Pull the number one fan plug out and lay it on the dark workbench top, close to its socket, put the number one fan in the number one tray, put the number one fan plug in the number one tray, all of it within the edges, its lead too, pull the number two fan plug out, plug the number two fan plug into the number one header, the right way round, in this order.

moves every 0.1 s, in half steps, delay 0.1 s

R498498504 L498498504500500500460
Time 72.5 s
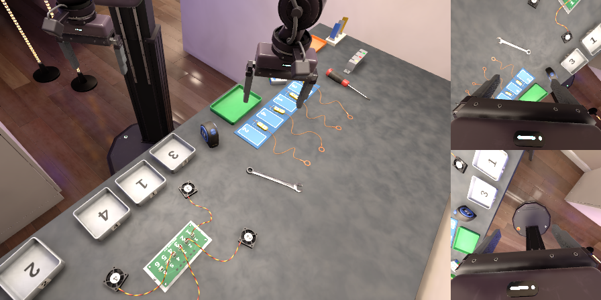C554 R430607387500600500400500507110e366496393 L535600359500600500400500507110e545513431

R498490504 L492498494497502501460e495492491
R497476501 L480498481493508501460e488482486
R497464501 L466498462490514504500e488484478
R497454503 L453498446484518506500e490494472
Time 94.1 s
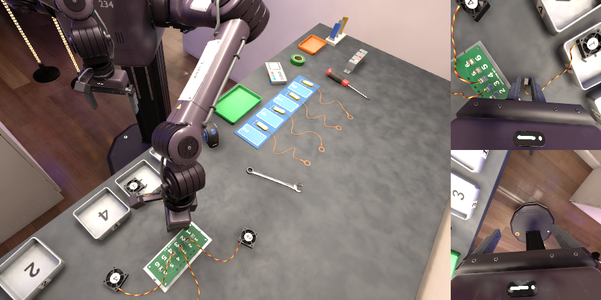C554 R430643387500600500400500507110e362538398 L478663310480598495476500597021e513563383

L498498504500500500479
hold
hold
hold
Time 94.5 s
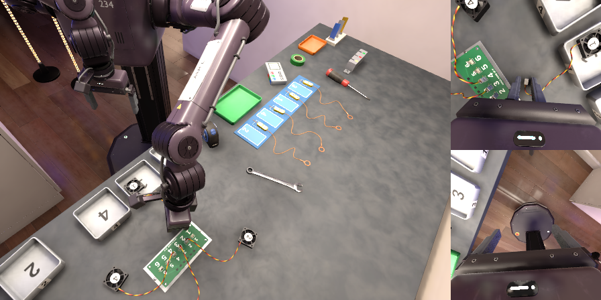C554 R430643388500600500400500507110e362538398 L478663310479598495477500597021e513563383

hold
hold
hold
hold
L495480507500490500500
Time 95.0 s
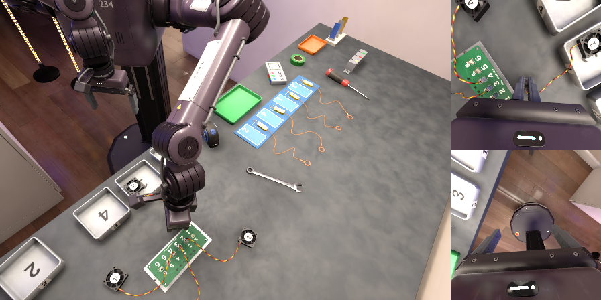C554 R430643388500600500400500507110e362538398 L478663310479598495477500597007e513563383

L490462513500478500500
L483452519500472500500
L479452524501468498500
L475456529501466498500
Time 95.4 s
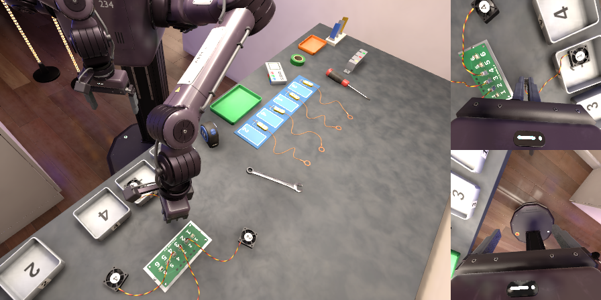C554 R430643388500600500400500507110e362538398 L475655313481598491460500592007e515560386

L470460535500466500500
L469466539500466500500
L466468540500466500500
L463470541502466501500
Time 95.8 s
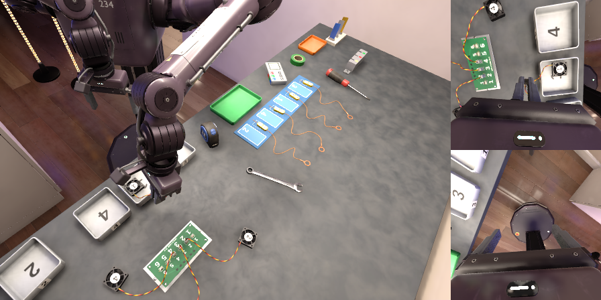C554 R430643388500600500400500507110e362538398 L468646322484598486435501576007e520555392

L463474543502466501500
L462476545500466500500
L462480545500466500500
L462482545500466500500
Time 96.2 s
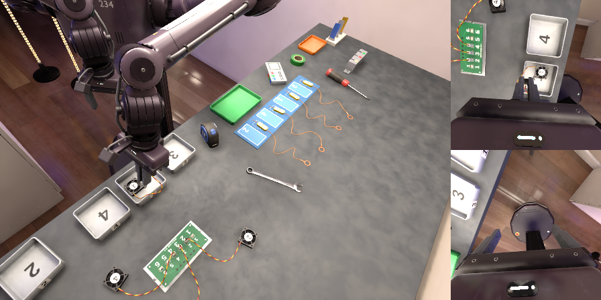C554 R430643388500600500400500507110e362538398 L461642330488598483419500558007e520553393

L463486543500468500500
L468490536500474500500
L478494526502482501500
L488498514502492501500
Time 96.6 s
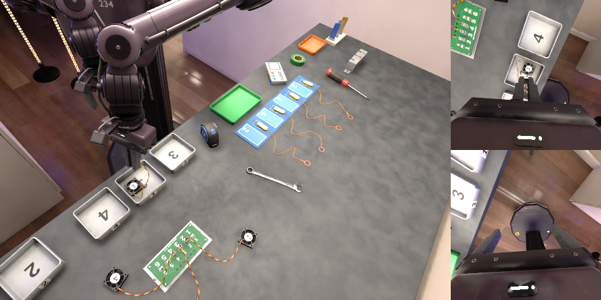C554 R430643388500600500400500507110e362538398 L453639338492598480408500539007e518551393

hold
hold
hold
L499516502
L499538502
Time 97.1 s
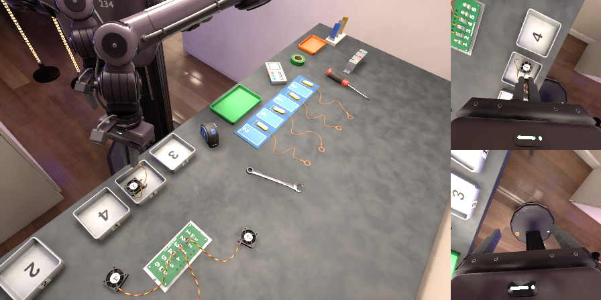C554 R430643388500600500400500507110e363538398 L453639339492598481407500537007e517551393

L498558504e497530477
L499566502
L499562502
L500550506
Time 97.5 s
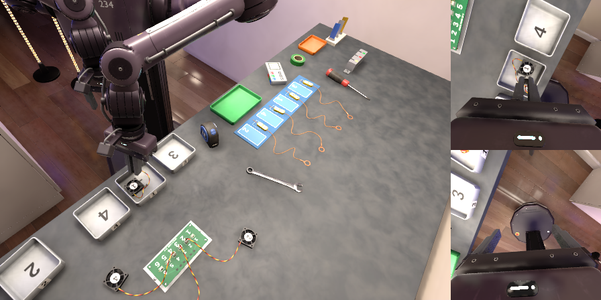C554 R430643387500600500400500507110e362538398 L453651339492598481407500537007e517556389

L504532517
L506518522
L506514516
L502514510500500500510
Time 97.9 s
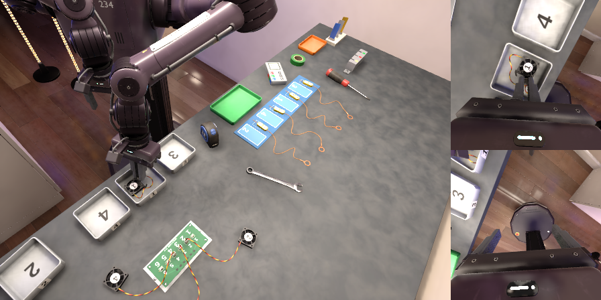C554 R430643388500600500400500507110e362538398 L454660341492598481407500537007e518559388

L498508504500498500509
L497502501
hold
hold
